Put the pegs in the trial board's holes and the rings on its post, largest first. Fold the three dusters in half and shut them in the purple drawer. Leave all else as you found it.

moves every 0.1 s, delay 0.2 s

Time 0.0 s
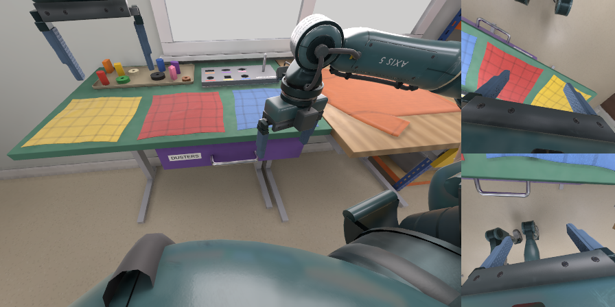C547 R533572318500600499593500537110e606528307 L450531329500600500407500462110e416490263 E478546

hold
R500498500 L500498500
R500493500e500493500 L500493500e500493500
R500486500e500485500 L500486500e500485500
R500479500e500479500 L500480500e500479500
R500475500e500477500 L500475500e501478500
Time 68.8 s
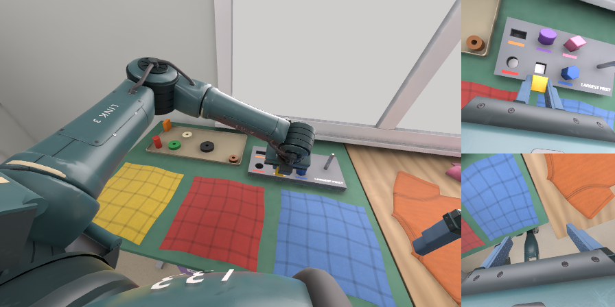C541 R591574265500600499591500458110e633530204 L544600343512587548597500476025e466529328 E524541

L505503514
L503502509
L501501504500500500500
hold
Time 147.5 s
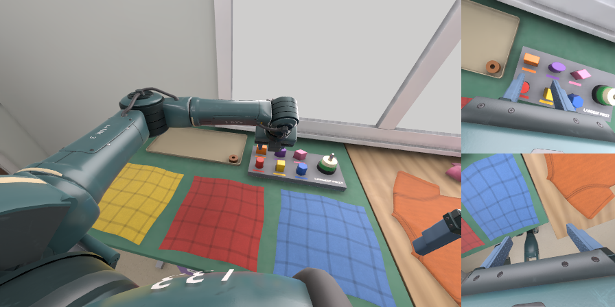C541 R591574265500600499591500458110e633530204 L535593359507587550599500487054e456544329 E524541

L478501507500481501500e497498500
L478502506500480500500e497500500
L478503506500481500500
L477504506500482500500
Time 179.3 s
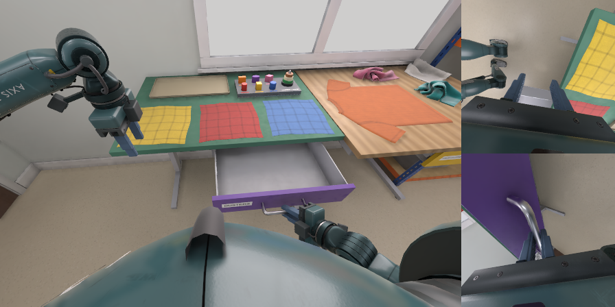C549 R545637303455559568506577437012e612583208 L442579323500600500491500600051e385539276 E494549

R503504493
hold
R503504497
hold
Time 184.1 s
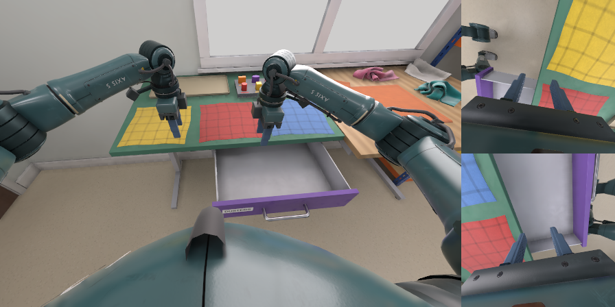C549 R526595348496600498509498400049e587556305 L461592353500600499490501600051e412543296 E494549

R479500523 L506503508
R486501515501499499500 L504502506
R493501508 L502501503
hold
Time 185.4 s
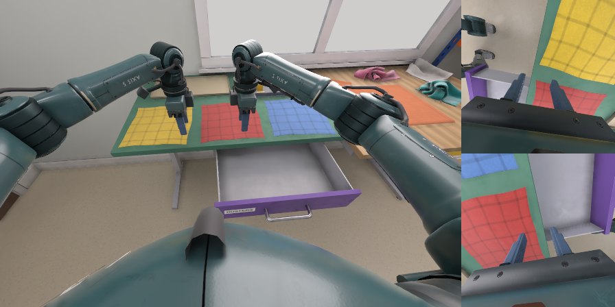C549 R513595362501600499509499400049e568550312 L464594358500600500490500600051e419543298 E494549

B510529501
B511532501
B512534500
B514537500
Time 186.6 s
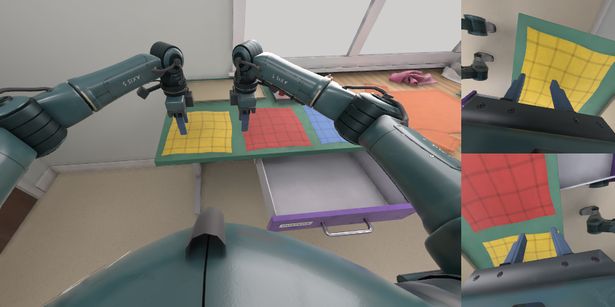C549 R513595362501600499509499400049e569550311 L464594358500600500490500600051e421543298 E494549

B508523500
B507518501
B505513500
B503508500
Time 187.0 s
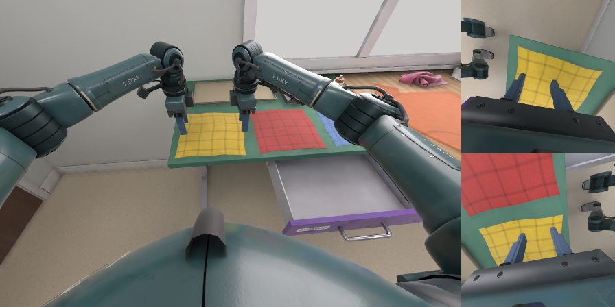C549 R513595362501600499509499400049e568550311 L464594358500600500490500600051e420543298 E494549

hold
hold
hold
hold
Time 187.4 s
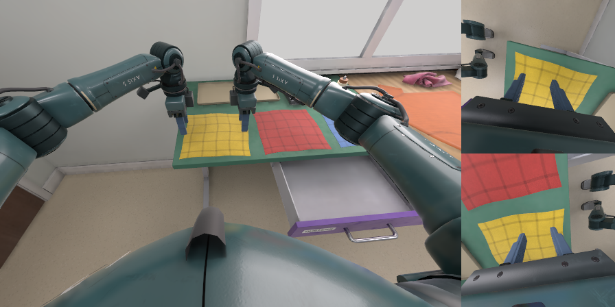C549 R513595362501600499509499400049e567550312 L464594358500600500490500600051e419543298 E494549

hold
R500501501 L500501501
R500502502 L500502503
R500506506500501500500 L500506507500501500500
R500510510 L501510512500502500500
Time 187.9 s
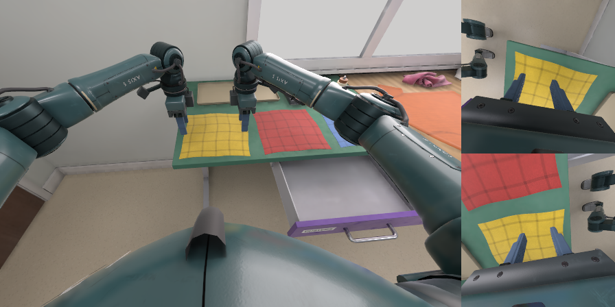C549 R513595362501600499509499400049e567550312 L464594359500600500490500600051e419543298 E494549

R501514515500502500500 L502516518500502500500
R501517519501503500500 L501520522500503500500
R501520520501503501500 L501521523500503500500
R500520518500502501500 L501521522501502500500
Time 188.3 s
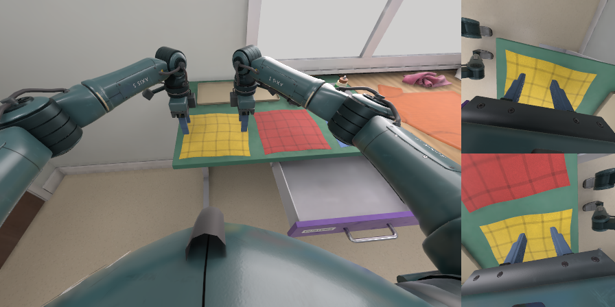C549 R514599367501600499507499400049e564550312 L465599364500600499493501600051e424544300 E494549

R501519514 L502520517501502500500
R500517509501501500500 L501518511
R500514505 L500514505
R500510502 L500510502
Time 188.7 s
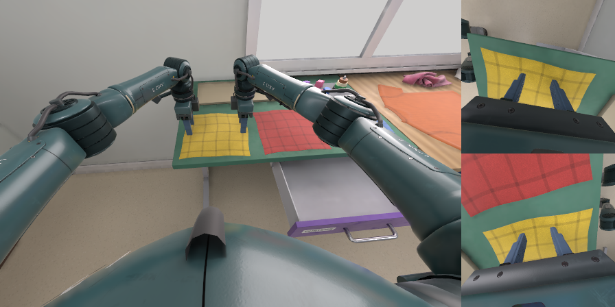C549 R514607374500600499504499400049e556551312 L465608372500600500496500600051e437546302 E494549

R500506501 L500506502
L501503501
R500501500 L500501500
hold
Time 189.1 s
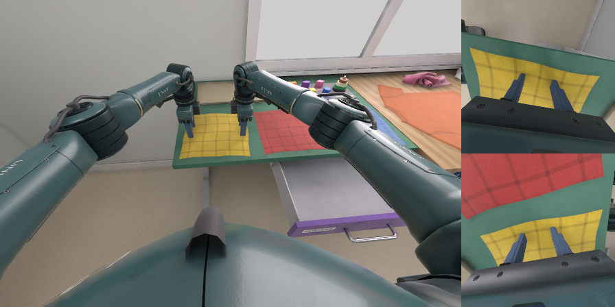C549 R514611375500600500504500400049e555552312 L465611373500600500497500600051e442548302 E494549

hold
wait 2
R500502500 L500501500
R500503500 L500503500
R500504500 L500504500
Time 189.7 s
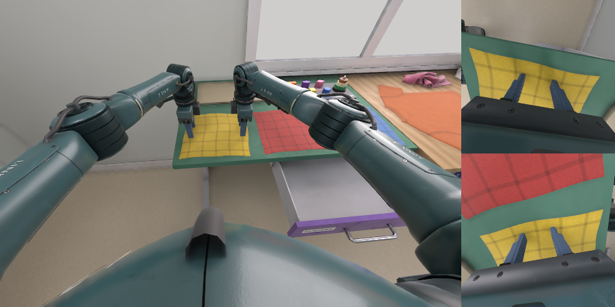C549 R514611375500600500504500400049e555553312 L465611373500600500496500600051e442548302 E494549

R500503500 L500504500
R500504500 L500503500
R500504500 L500503500
R500504500 L500504500
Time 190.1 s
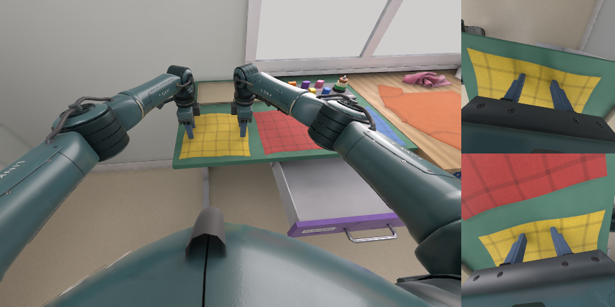C549 R514613375500600500504500400049e554553312 L465613373500600500496500600051e443548302 E494549

R500503500 L500504500
R500503500 L500504500500500500497
R500504500
hold
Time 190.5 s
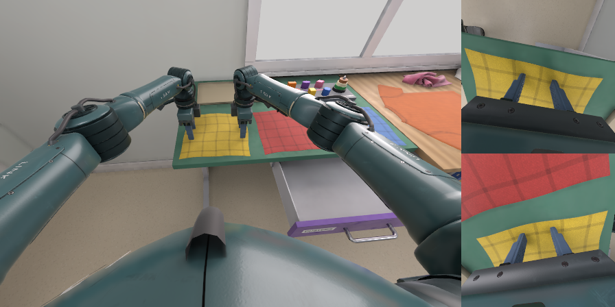C549 R514614375500600500504500400048e554554312 L465614373500600500496500600051e443549302 E494549

hold
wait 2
R500504500499500500500
hold
hold
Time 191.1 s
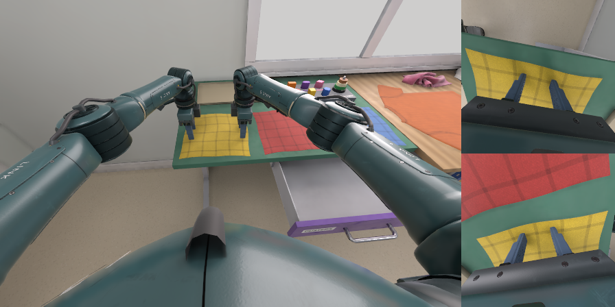C549 R514614375500600500504500400048e554554312 L465614373500600500496500600048e444549302 E494549

hold
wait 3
R500504500500500500496 L500504500500500500496
hold
hold
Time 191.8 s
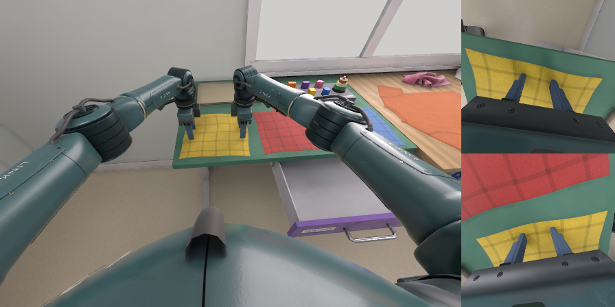C549 R514614375500600500504500400049e553553312 L465614373500600500496500600048e444549302 E494549

hold
R500504500499500500495 L500504501500500500495
hold
hold
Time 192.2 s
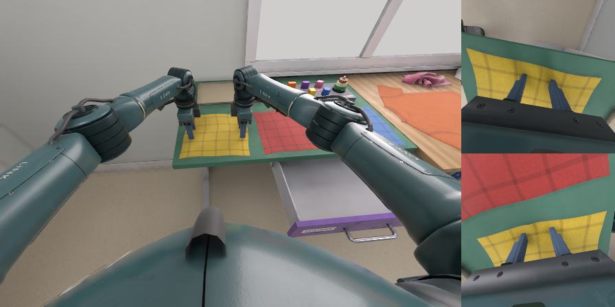C549 R514614375500600500504500400045e553554312 L465614373500600500496500600045e443549302 E494549

hold
R500504500500500500495 L500504501500501500495
hold
hold
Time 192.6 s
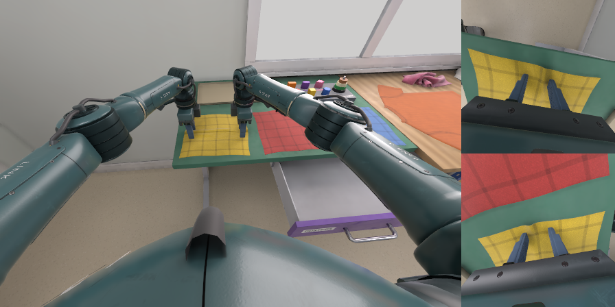C549 R514614375500600499504499400040e553553312 L465614373500600500496500600040e444549302 E494549

R500505500
R500505500500500500495 L500504500500500500495
R500504500
hold
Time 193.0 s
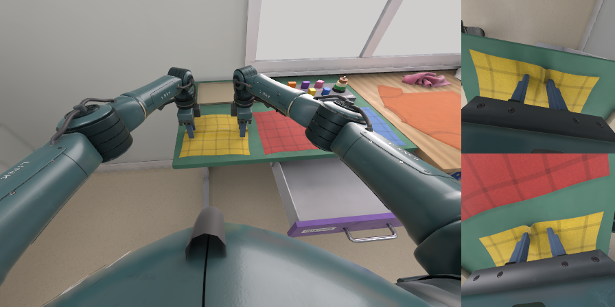C549 R514614375500600500504500400032e553553312 L465614373500600500497500600032e444549302 E494549

hold
R500504500499500501495 L500504500499500500495
hold
hold
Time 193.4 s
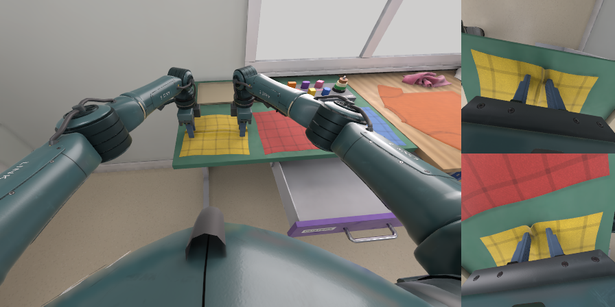C549 R514614375500600500504500400027e553554312 L465614373500600500497500600027e444549302 E494549

L500504500500500500500
R501505500500500500495 L500504500500500500495
hold
R501504500
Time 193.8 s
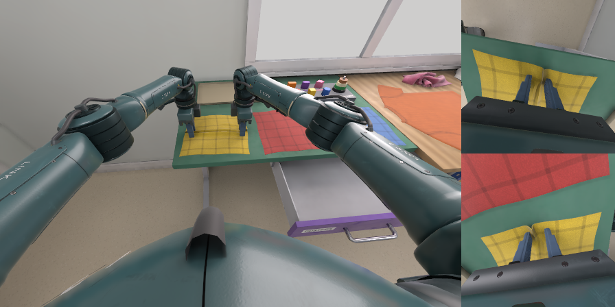C549 R514614375500600500504500400023e553554312 L465614373500600500497500600023e445549302 E494549

hold
R501504501499500499495 L500505500500500500495
hold
R501505500500500500500 L499504500
R501504500
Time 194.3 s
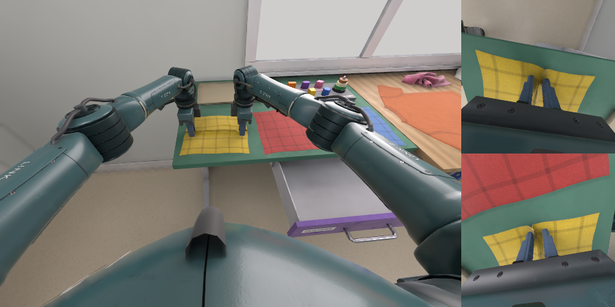C549 R514614375500600499504499400018e553553312 L465614373500600500497500600018e444549302 E494549

R501504500500501500495 L499505501500500500495
hold
L500504501
R501505500
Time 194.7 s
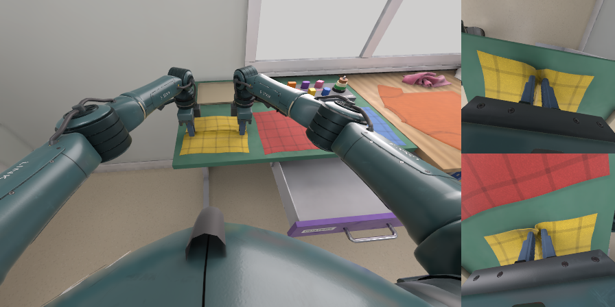C549 R514614375500600500503500400013e553554312 L465614373500600500497500600013e444549302 E494549

R501505500499500500494 L499504501500500500494
hold
R501504500
L499505501500500500503
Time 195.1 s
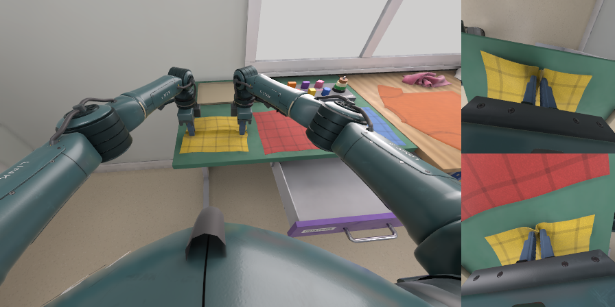C549 R514614375500600500503500400009e553554312 L465614373500600500497500600006e444549302 E494549

R501505500500500499495 L499504501500500500495
R501505500500500499495
hold
R502505499 L500504501
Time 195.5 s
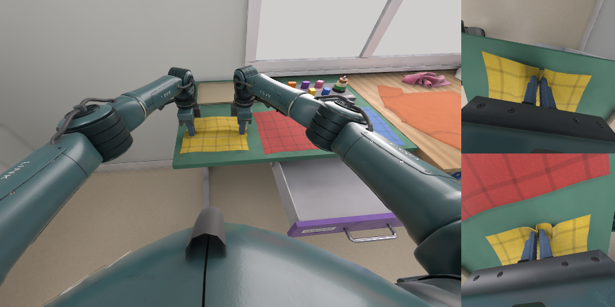C549 R514614375499600500503500400005e553553312 L465614373500600500497500600008e444549302 E494549

hold
hold
hold
hold
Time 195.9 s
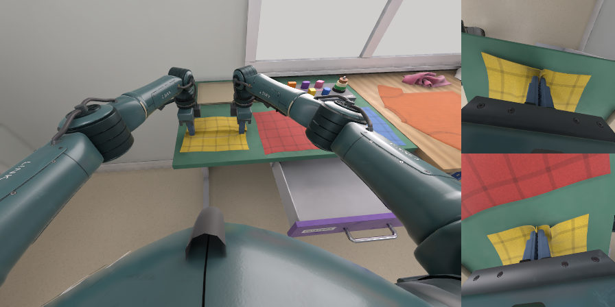C549 R514614375500600500504500400003e553553312 L465614373500600500497500600003e445549302 E494549

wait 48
R502504499 L500503500
L500502500
R502502499 L500500500
R502499499 L500498500
R502495499 L500494500
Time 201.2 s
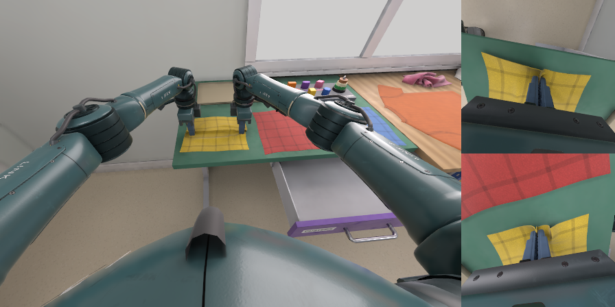C549 R514614375500600500504500400003e553553312 L465614373500600500497500600003e444549302 E494549

R502490500 L499490500
R501486500 L499486500
R501483499 L499483499
R501480498 L499480498
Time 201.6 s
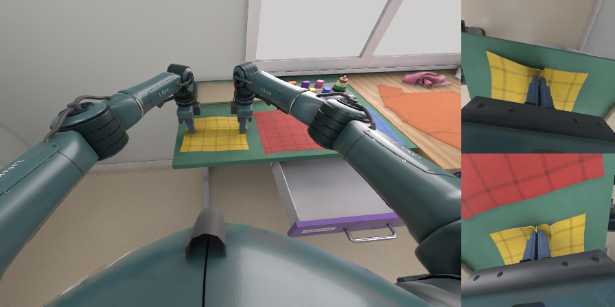C549 R514611375500600500503500400003e554553312 L466611373500600500497500600003e442548302 E494549

R501478498 L500478498
R501476498 L499476497
R501475498 L500474497
R501474497 L500474497
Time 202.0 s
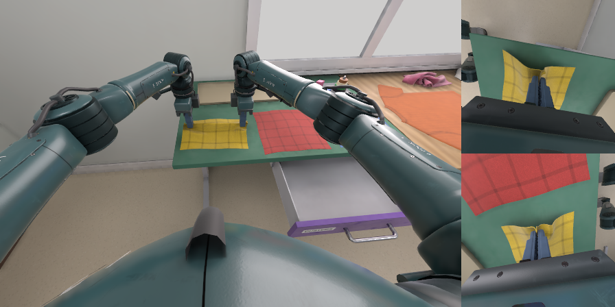C549 R514603374500600499503499400003e556549312 L466602372500600500497500600003e439544302 E494549

R501475496 L500475496
R501476494 L500477494
R502479492 L500478492500499500500
R503483488 L501483487
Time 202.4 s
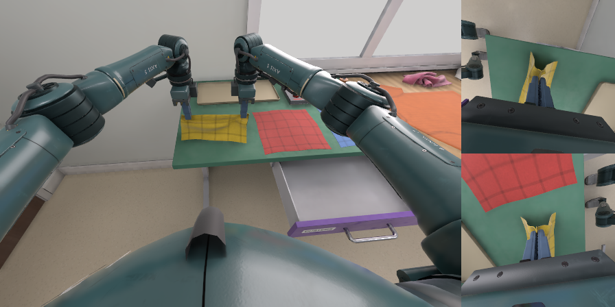C549 R514592373500600500503500400003e558545313 L466592371500600500497500600003e435540302 E494549

R504488484500499500500 L502488482
R504493479 L503492477
R505496474 L504495474499499500500
R506498472499499499500 L505498471
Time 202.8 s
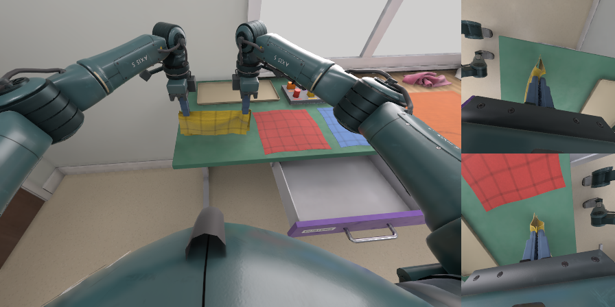C549 R515585367500600500504500400003e564543313 L467585365500600500496500600003e428537301 E494549

R506499471e523500496 L505500469500498500500
R506500470499499500500e526494495 L504500468
R506500470500499500500e525491495 L505500468
R506500470 L505500468499499500500
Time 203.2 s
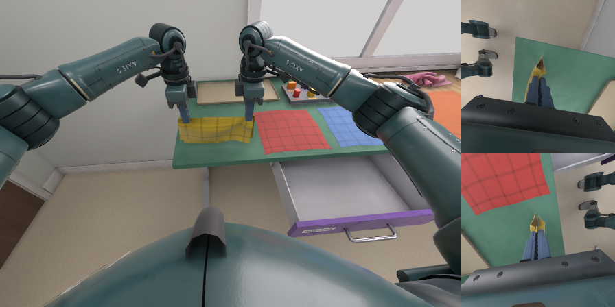C549 R517584356500600499505499400003e574545311 L469584353500600501494499600003e418538298 E494549

R506500470499499500500 L505501468
R505500471499498500500e518497494 L504500469499499501500
R506500472e518491494 L504500470499498501500
R505500473 L505500471
